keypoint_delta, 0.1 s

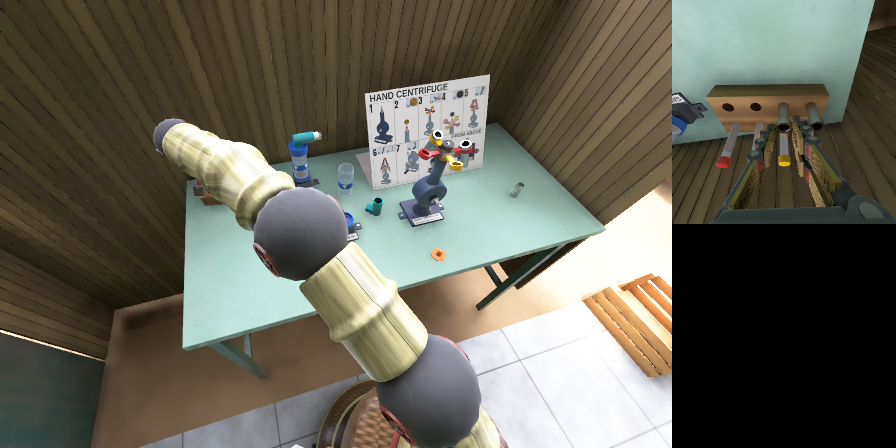R -343 609 613, -7 87 50, -99 -1 -13, 26. Base. Camera 713, 0 81 58, 100 0 0

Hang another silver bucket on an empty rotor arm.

R500483500494499499505500500
